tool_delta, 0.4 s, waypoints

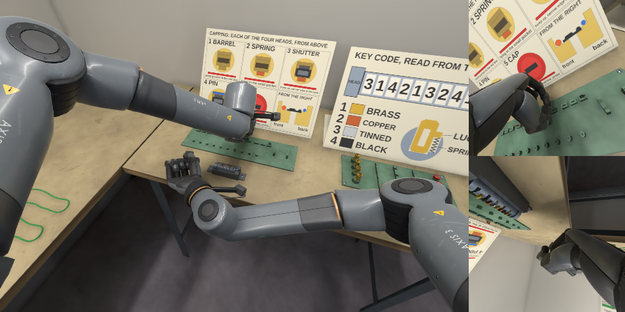R -142 404 415, -29 -46 84, -59 78 22, 0, tips 38 63 102, 25 42 64, 6 40 65, -13 37 59. L 45 471 549, 0 100 0, -14 0 -99, 0, tips 17 -39 108, 24 -50 109, 6 -44 69, -13 -41 61. Base. Head 6 46. Camera 1322, 0 72 69, 100 0 0

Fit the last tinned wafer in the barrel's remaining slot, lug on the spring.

R500500500t499501499i500500499m500500500r500500500 L496530471500500537500t501498499i500504498m500500497r500499498 B500500500
